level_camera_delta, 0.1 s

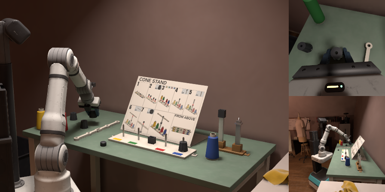R -276 600 2137, 13 79 59, 98 1 -22, 40. Base. Camera 655, 0 23 97, 100 -1 0

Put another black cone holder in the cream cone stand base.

R532482463499506500490 B500500500
